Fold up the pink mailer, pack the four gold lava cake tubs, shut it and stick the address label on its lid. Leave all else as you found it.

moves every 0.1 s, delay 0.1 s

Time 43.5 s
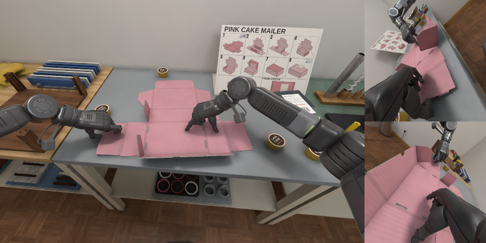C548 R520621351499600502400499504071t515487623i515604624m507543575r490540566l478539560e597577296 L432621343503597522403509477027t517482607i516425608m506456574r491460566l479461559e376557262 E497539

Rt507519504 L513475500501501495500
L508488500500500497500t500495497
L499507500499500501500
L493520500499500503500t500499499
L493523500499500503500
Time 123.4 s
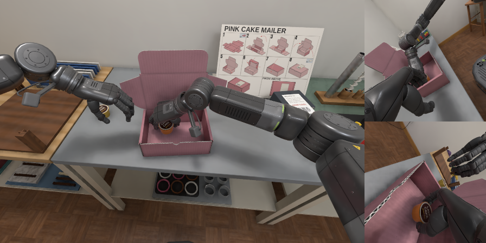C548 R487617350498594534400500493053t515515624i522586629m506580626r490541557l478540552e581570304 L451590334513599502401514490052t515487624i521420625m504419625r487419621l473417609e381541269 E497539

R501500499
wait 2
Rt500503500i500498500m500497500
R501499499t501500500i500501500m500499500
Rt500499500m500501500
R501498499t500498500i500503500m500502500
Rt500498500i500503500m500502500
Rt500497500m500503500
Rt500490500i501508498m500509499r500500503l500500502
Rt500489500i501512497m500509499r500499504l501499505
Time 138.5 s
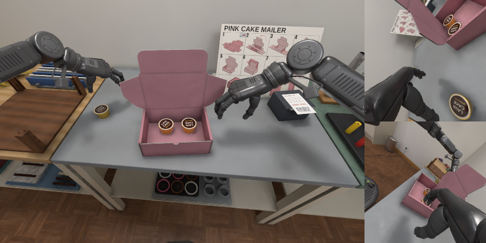C548 R541590340486599500401486497071t515504624i524590625m506590625r490540566l479539560e617561283 L427595380487594531409500460096t515512623i524394624m507394626r490460566l478461562e393542283 E497539

R500499500 L499499498 B500500499
R499499500 L498499497500499500500 B500501498
R498499500500499500500 L497498496 B501502496
R497499500 L496498495500499500500 B501503495
R497499500500498500500 L494499495500499500500 B501503494
R496499500 L494500494500498500500 B501504492
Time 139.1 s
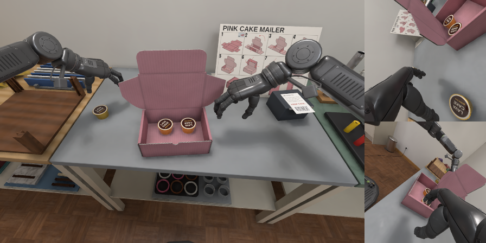C548 R541590340486599500401486496071t515504624i524590625m506590625r490540566l479539560e616561284 L426594379486594531409500459096t515512623i524394624m507394626r490460566l478460560e392542282 E497539

R496498500500498500500 L494498492 B501504490
R495498501500498500500 L492499492500498500500 B502505489
R495499501500497500500 L491499491500497500500 B502506488
R494499501500497500500 L491499490500497500500 B502507487
R493499501500497500500e493497507 L490499488500497500500 B502507486
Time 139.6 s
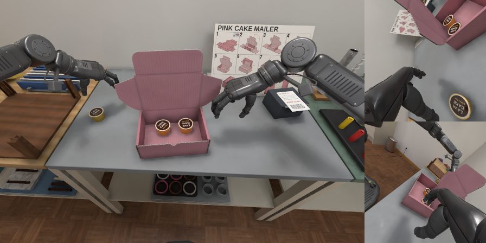C548 R538590341486599499401486492071t515504624i524590625m506590625r490540566l479539560e614562287 L422595376485594530411500455096t515512623i524394624m507394626r490460566l478460560e388541278 E497539

R493498501500497500500 L489498487500497500500 B503507484
R492499501500497500500 L489498487500496500500 B503508483
R492500501500496500500 L488500487500496500500 B503508482
R492499502500496500500 L488499485500496500500 B503509481
R491498502500496500500 L487498484500496500500 B503509480
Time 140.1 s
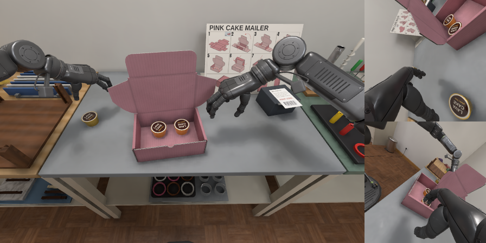C548 R535590342486599498402486486071t515504624i524590625m506590625r490540566l479539560e610561290 L417595370483594529413500450096t515512623i524394624m507394626r490460566l478460560e383541272 E497539

R491499501500496500500 L487498483500496500500 B503510479
R490499501501495500500 L486499482500495500500e489494483 B503510478
R490499501501495500500 L487499481500495500500e489495482 B503511477
R489499501500495500500 L487498481500495500500 B504511476
R489499501500495500500 L487499480500495500500 B504511476
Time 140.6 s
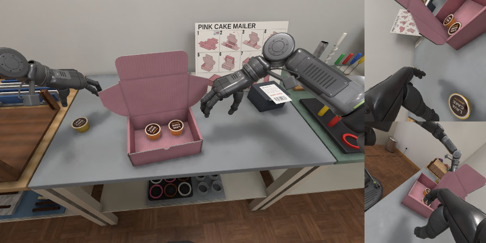C548 R530590343486599497403486479071t515504624i524590625m506590625r490540566l479539560e605561294 L410595361481594528418500443096t515512623i524394624m507394626r490460566l478460560e377538262 E497539

R489499501500495500500 L487499480500495501500 B504511476
R490499501500495500500 L487499479500495501500 B504512475
R489498500500495500500 L487498478500495500500 B504512475
R489499500500495500500 L487499478500495500500 B504512474
R488499499500494500500 L487499478500495500500 B504512475
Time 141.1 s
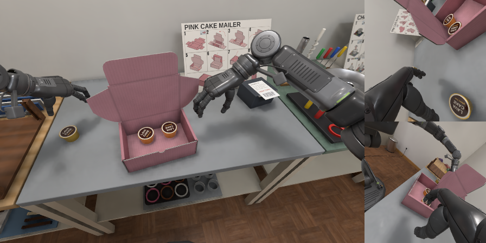C548 R524590344487599496406486470071t515504624i524590625m506590625r490540566l479539560e599561298 L404595351478594527423500436096t515512623i524394624m507394626r490460566l478460560e371540251 E497539

R489500500500494500500 L488499477500495500500 B504512474
R488500500500495500500 L489498477500494500500 B504512474
R489499499501495500500 L489499477499494500500 B504512474
R490498499501495500500 L490498477499495500500 B504512474
R489499499500495500500e487495506 L490499476500495500500 B504512474
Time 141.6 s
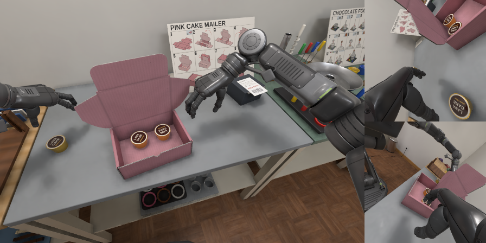C548 R518590344487599494409486461071t515504624i524590625m506590625r490540566l479539560e593561301 L397595340476594524429500429096t515512623i524394624m507394626r490460566l478460560e367543239 E497539

R489499499500495500500 L491499476500495500500 B504512474
R489499498500494500500 L491499477500495500500 B504512475
R490499498500495500500 L492498478500495500500 B504512476
R490499498500495500500 L493498478500495500500 B504512476
R490499498500495500500 L493498478500495500500 B504511477
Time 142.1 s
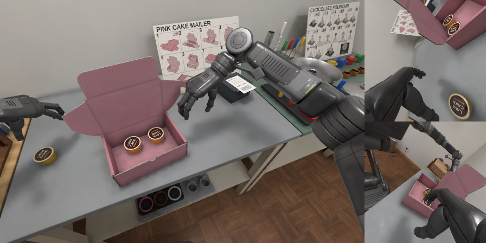C548 R513591344488599493413486453071t515504624i524590625m506590625r490540566l479539560e586560304 L392595329474594522436500423096t515512623i524394624m507394626r490460566l478460560e365547227 E497539

R491499498500495500500 L494499478500495500500 B503510478
R492499498500496500500 L495499479500495500500 B503510478
R492499497500496500500 L496498480500496500500 B503510479
R492499497500496500500 L495498481499496501500e502511483 B504509480
R492499498500496500500 L495499482499496500500e502513483 B503509481
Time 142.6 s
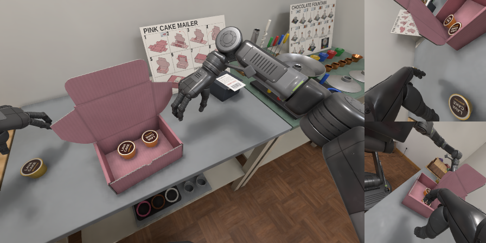C548 R508591343489599492417486446071t515504624i524590625m506590625r490540566l479539560e581560306 L389595319472594520443501418096t515512623i524394624m507394626r490460566l478460560e365552216 E497539

R493499498501496501500 L496499483500496500500 B503508482
R493498497501496501500 L497498483500497500500 B502508484
R494498497500497500500 L498498483500497500500 B503507484
R495499498500498500500 L498499486500497500500 B502507485
R495499498500497500500 L498499487500497500500 B502506486
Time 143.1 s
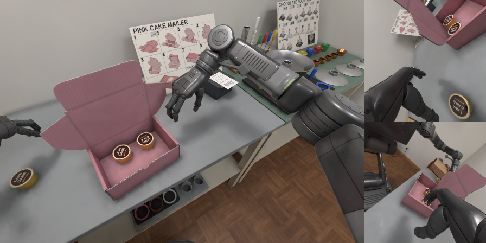C548 R504590342489599492420486441071t515504624i524590625m506590625r490540566l479539560e576559307 L387594310471594518448500415096t515512623i524394624m507394626r490460566l478460560e366557208 E497539

R496500498 L499499488500497500500 B502506488
R496499497500498500500 L499498489 B502505490
R497499498500498500500 L499499490500498501500 B501504491
R497499498500498500500 L499499492 B501504492
R498498498 L501498493500499500500 B501503493
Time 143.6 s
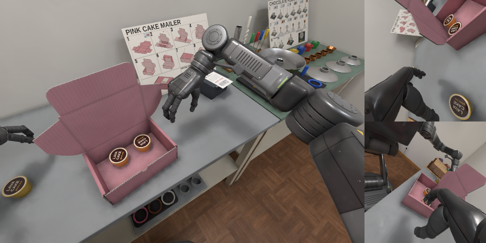C548 R501590341490599491423486438071t515504624i524590625m506590625r490540566l479539560e573559308 L386595304470594517452500413096t515512623i524394624m507394626r490460566l478460560e368560202 E497539

R499499499500499500500 L500498495e502506498 B501503495
L500499496500499500500 B500501497
R501499499 B500501498
R500499498
hold
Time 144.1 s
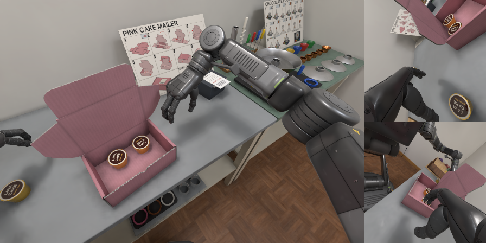C548 R500590341490599491424486437071t515504624i524590625m506590625r490540566l479539560e572559308 L385595302470594516453500412096t515512623i524394624m507394626r490460566l478460560e369563200 E497539

hold
hold
hold
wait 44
L495500521500502500500t500490502i500504501m500504500
L489502542500504500500i500510501m500510500
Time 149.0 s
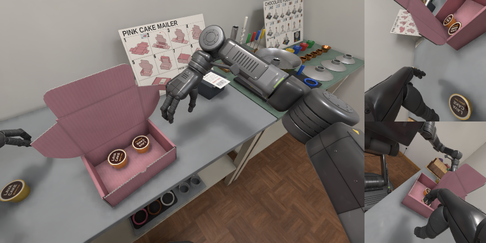C548 R500590341490599491424486437071t515504624i524590625m506590625r490540566l479539560e572559308 L385595302470594516453500412096t515512623i524394624m507394626r490460566l478460560e369563200 E497539

L486503555500506500500t500491501i500512501m500511500
L486503556500506500500t500495500i500505500m500510500
L487503554500506501500t500496500i500504500m500505500
L489503554501505501500t500499500i500501500m500501500
L494504551501504501500t500494501i500504500m500502500r500500499l501500499e506478552
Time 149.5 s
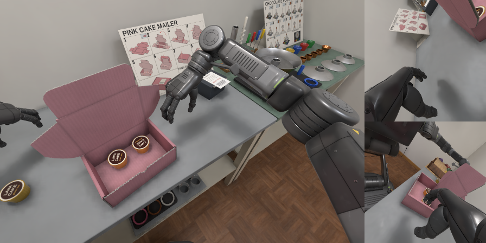C548 R500590341490599491424486437071t515504624i524590625m506590625r490540566l479539560e572559308 L379597327472594518445500416079t515501624i524406626m506407626r490460566l478460560e365549223 E497539

L499504550t500499500i500499500m500501500r500501500l501500500e510479552
L503505549t500494500i500501500m500503500r500500499l501500499
L506505547t500491500i500503500m500505499r500500497l500500497
L507506547t500501500i500500499m500501500r500499500l500501500
L508506547m500498500r500500501
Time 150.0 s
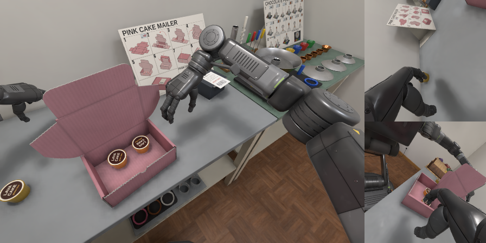C548 R500590341490599491424486437071t515504624i524590625m506590625r490540566l479539560e572559308 L377600352472594519442500418070t515494625i524408626m506410625r490460565l479460559e370541248 E497539

L508506546i500498500l500500502
L508506546e530508549
L507506547e536512550
L507505544e540517548
L505503528e529514532
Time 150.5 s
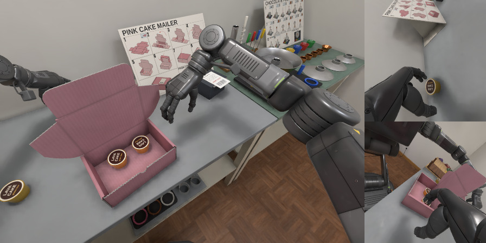C548 R500590341490599491424486437071t515504624i524590625m506590625r490540566l479539560e572559308 L380604376472594519442500418075t515498625i524408625m506408625r490460566l479461560e383543272 E497539

L503500510
hold
hold
hold
hold
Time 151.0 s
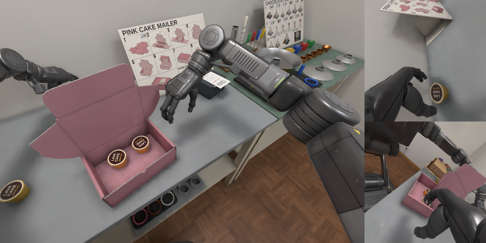C548 R500590340490599491424486437071t515504624i524590625m506590625r490540566l479539560e572559308 L381605383472594520442500418075t515498625i524408626m506408625r490460566l479461560e390546280 E497539

hold
L502499499
hold
hold
hold
L500510499t500497500i500504500m500505500
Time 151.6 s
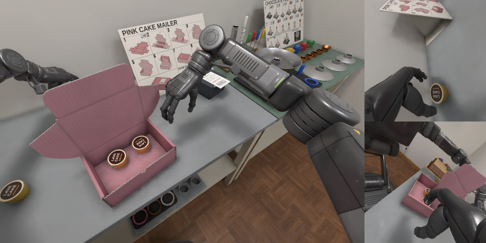C548 R500590341490599491424486437071t515504624i524590625m506590625r490540566l479539560e572559308 L381605383472594520442500418075t515498625i524408626m506408625r490460566l479461560e390547280 E497539

L499522500
L499530500i500504500m500505500
L499527500t500497500i500504500m500505500
L500517499i500505500m500505500
Lt500497500m500505500
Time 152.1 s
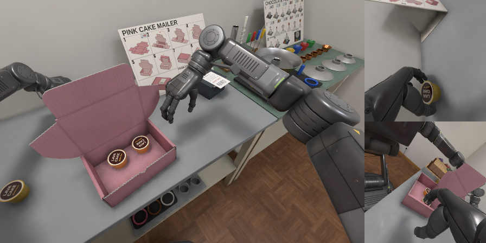C548 R500590340490599491424486437071t515504624i524590625m506590625r490540566l479539560e572559308 L380617384472594519442500418065t515495625i524413625m506415625r490460566l479461560e392553281 E497539

Lt500497500i500505500m500505500
Li500505500m500505500
Lt500497500i500505500m500505500
Lt500497500i500505500m500505500
Lt500497500i500505500m500505500
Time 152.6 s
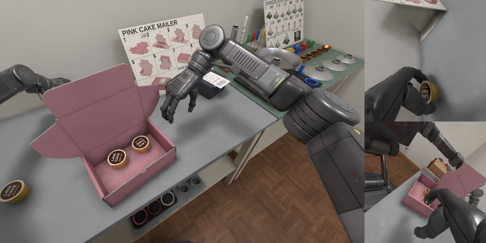C548 R500590341490599491424486437071t515504624i524590625m506590625r490540566l479539560e572559308 L380617384472594520442500418054t515491625i524421626m506422625r490460566l479461560e392554282 E497539

Lt500501500i500505500m500501500
Li500502500m500499500
Lt500496499m500502499l500500499
Lt500489499i500502499m500505498r500500497l500500497
Li500503499m500505499l501500497
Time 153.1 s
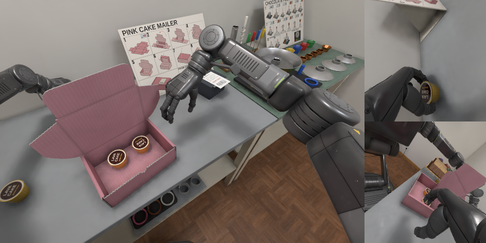C548 R500590341490599491424486437071t515504624i524590625m506590625r490540566l479539560e572559308 L380617384472594520442500418052t515491624i524424626m506424625r490460566l478461559e392554282 E497539

Li500505499m500506499r500500497
Lt500491500r500500497l501499498
Li499505500r500500497l501500498
L501497498t501491500l500500498
L501496498r500500497l500500498
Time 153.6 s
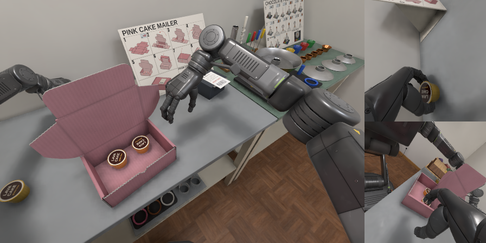C548 R500590340490599491424486437071t515504624i524590625m506590625r490540566l479539560e572559308 L380617384472594520442500418049t515489625i524425625m506425625r490460561l479460555e392554282 E497539

hold
Lr500499497l500499498
hold
hold
L501485492t500491499r499499499l500499498
L501473483
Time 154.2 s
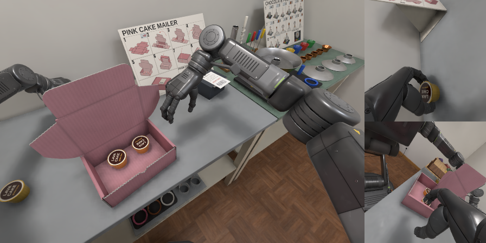C548 R500590340490599491424486437071t515504624i524590625m506590625r490540566l479539560e572559308 L380617383472594520442500418049t516489625i523425626m506425625r491459557l479459552e392554281 E497539

L498468469e470472468
L497475457r500499499e468473462
L494480448
L494482444
L494484442499501499500
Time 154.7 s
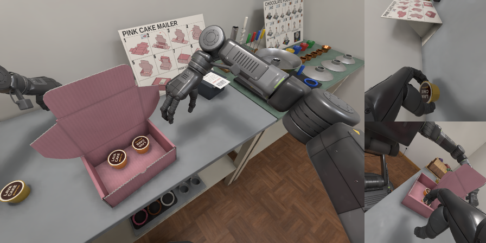C548 R500590341490599491424486437071t515504624i524590625m506590625r490540566l479539560e572559308 L378605366471594520442500418049t516489624i523425626m506425625r490458556l478458551e378542264 E497539

L494484441
L495485442499500499500
L498486441500499500500
L503488442500497500500
L508491441499496500500
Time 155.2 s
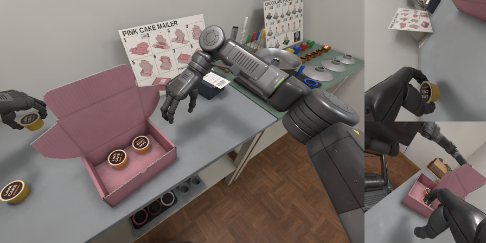C548 R500590341490599491424486437071t515504624i524590625m506590625r490540566l479539560e572559308 L377598337472594521443501418049t516489624i523425626m506425625r490458556l478458551e366545235 E497539

L512492443499495500500
L514494442499495500500e504531448
L515494441499494500500e507534449
L514495445499494500500e511533455
L508496464
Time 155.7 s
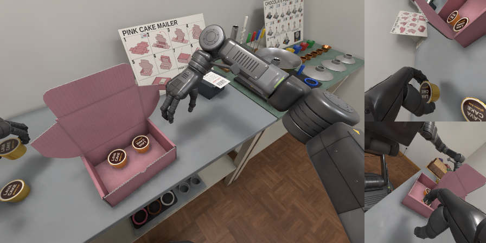C548 R500590341490599491424486437071t515504624i524590625m506590625r490540566l479539560e572559308 L383595308471594518450501413049t516489624i523425626m506425625r490458556l478458551e367558207 E497539

L503497485
hold
hold
hold
hold
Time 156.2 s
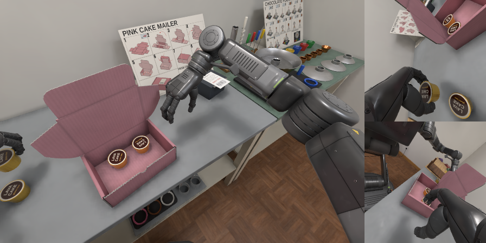C548 R500590341490599491424486437071t515504624i524590625m506590625r490540566l479539560e572559308 L385595302470594516452500412049t516489624i523425626m506425625r490458556l478458551e369564200 E497539

hold
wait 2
Lt499491499i500504499r500499500
R502499499 L501499501 B500499501
L501499502 B500499503
R503499500500501500500 L502498503500501500500 B499498504
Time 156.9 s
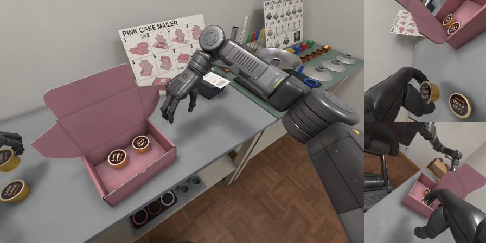C548 R500590341490599491424486437071t515504624i524590625m506590625r490540566l479539560e572559308 L385595302470594516452500412049t515489624i524425625m506425625r490457556l478458551e369564200 E497539

R504499500 L502498504 B499497505
R504499500500502500500 L502498505500502500500 B499496507
R505499500500502500500 L503498507 B499496509
R505499500500502500500 L503498509500502500500 B499496510
R506499500500502500500 L503499509500502500500 B499495511
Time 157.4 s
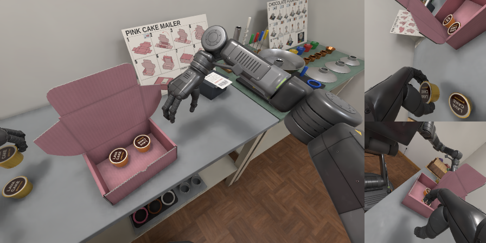C548 R501590342490599491422486438071t515504624i524590625m506590625r490540566l479539560e573560308 L385595305471594517450500413049t515489624i524425625m506425625r490457556l478458551e368562203 E497539

R506499500500503501500 L503499510501503500500 B499494512
R507499500500503501500 L504498511501503500500 B498494514
R508498500500503500500 L505497512500503501500 B498493515
R508498500500503500500 L504498514500503500500 B498492516
R508499500501503500500 L505499515500503500500t501491500 B498492517
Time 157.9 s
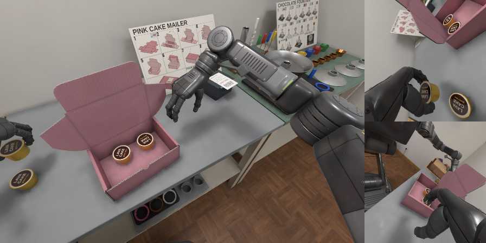C548 R504590342489599491420486442071t515504624i524590625m506590625r490540566l479539560e577560307 L386595311472594518446500416049t515489624i524425625m506425625r490457556l478458551e366558208 E497539

R510500501500504500500 L506499516500504500500 B498492518
R509499500500504500500 L506498516500504500500 B498491519
R509499500500504500500 L506498516501504500500 B498490520
R510499500500504500500 L507498517501504500500 B498490521
R511499500500505500500 L508498518500505500500 B497489522
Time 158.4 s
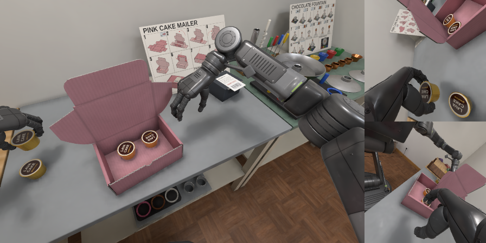C548 R508590343489599492416486447071t515504624i524590625m506590625r490540566l479539560e582561306 L388595319473594520441500419049t515489624i524425625m506425625r490457556l478458551e365552217 E497539

R511499499500505500500 L508498520500505500500 B497489523
R512499499500505500500 L509498520501505500500 B497489523
R512498499500505500500 L509498520501505500500 B498489524
R512499500500505500500 L509499520500505501500 B497488525
R512499500500505500500 L510498521500505501500e503487525 B497488525
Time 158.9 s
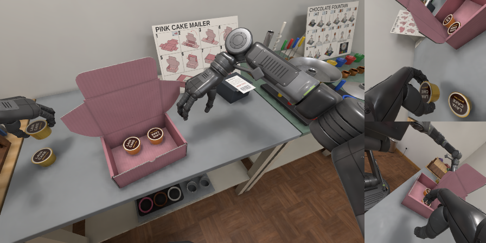C548 R513590343488599493412486455071t515504624i524590625m506590625r490540566l479539560e587562304 L392595330475594522434501424049t515489624i524425625m506425625r490457556l478458551e365547228 E497539

R512499499500505500500 L511498520500505500500e504487525 B497488525
R512498498501505501500 L511497520501505500500e506488524 B498488525
R512500498500505500500 L511499520500505500500e507490524 B497488526
R513500499500505500500 L512499521500505500500e507491525 B497487526
R513499498500505500500 L513498520500505500500e507493525 B497487526
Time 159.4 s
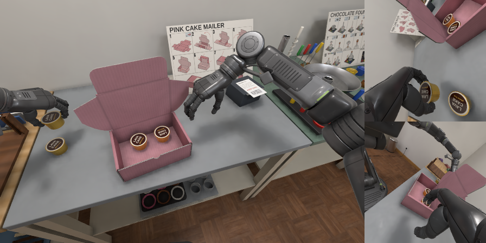C548 R519591343487599494408486463071t515504624i524590625m506590625r490540566l479539560e594563301 L397596341477594524428500431049t515489624i524425625m506425625r490457556l478458551e368542240 E497539

R513498498500505500500 L513498520501505500500e508494524 B497488526
R512499498500505500500 L513497520501505500500e509495524 B497488526
R511498498500505500500e513498493 L512498519501505500500e510495523 B497488526
R511499497500505500500 L514498519500505500500 B498488526
R513498497500505500500 L515498519500506500500 B497488525
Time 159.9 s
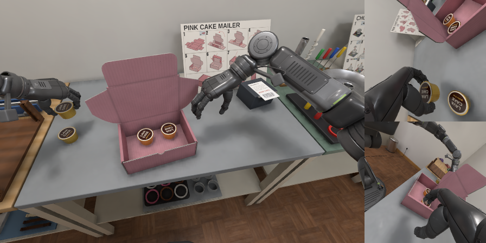C548 R524590342487599495405487471071t515504624i524590625m506590625r490540566l479539560e600562297 L402595351479594527422500437049t515489624i524425625m506425625r490457556l478458551e372538251 E497539

R512499497500505500500 L514498518500505500500 B497488524
R512499496500505501500 L514499517501505500500 B497488524
R511499496500505501500 L514497516501505500500 B498489524
R510500497500505500500 L513499516500505500500 B498489523
R510499497500505500500 L513498516500504500500 B497489522
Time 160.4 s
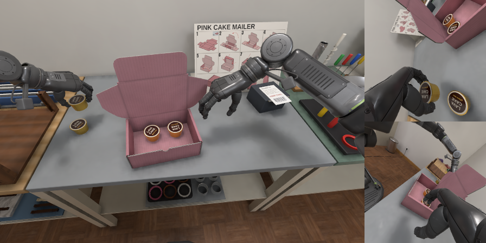C548 R530590341486599497403486479071t515504624i524590625m506590625r490540566l479539560e606562293 L409595361482594529417500445049t515489624i524425625m506425625r490457556l478458551e377538262 E497539

R509499496500504500500 L514499514500504500500 B497490522
R510499496500504500500 L514498513501504501500 B498491521
R508499496500504500500 L512498512501504500500 B498491520
R508499497500504500500 L511499513500504500500 B498491518
R508499497500503500500 L512499511500504500500e513498515 B498491517
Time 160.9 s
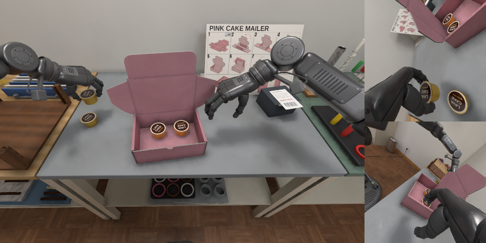C548 R534590340486599497402486487071t515504624i524590625m506590625r490540566l479539560e611562289 L416595369484594530413501451049t515489624i524425625m506425625r490457556l478458551e382539270 E497539

R507498496501503500500 L512497510500503500500e513499515 B498492517
R507499496500503500500 L510498509500503500500e511502512 B498493516
R506499496500503500500 L509498508500503500500 B498493514
R505499497500503500500 L508500507 B499494512
R505499498 L508498507501502500500 B499494512
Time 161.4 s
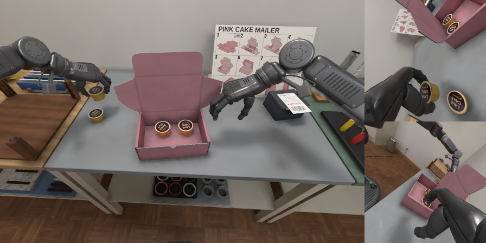C548 R538590339486599498401486493071t515504624i524590625m506590625r490540566l479539560e614562286 L421595374486594530410500456049t515489624i524425625m506425625r490457556l478458551e388539277 E497539

R505499498500502500500 L507498506501502500500 B499495511
R503499498500502500500 L506499504500502500500 B499496509
R503498497 L506498503 B499497507
R502499497500501500500 L504499503500501500500 B499497506
L503499502500501500500 B499497505
